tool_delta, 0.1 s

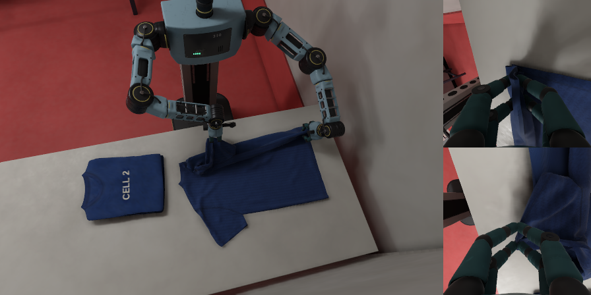R 32 1303 585, 0 100 0, 12 0 -99, 0, tips 19 -4 130, 19 5 131, -19 8 132, -19 -7 133. L 480 1313 627, -21 90 38, 21 43 -88, 0, tips 19 4 131, 19 -10 133, -19 1 129, -19 14 130. Base. Camera 1362, 5 93 38, 100 -5 0

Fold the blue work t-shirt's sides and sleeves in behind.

R497494496500500499501t500523485i500464473m500462473r500539471 Lt500474483i500540471m500528477r500469481 B500500500
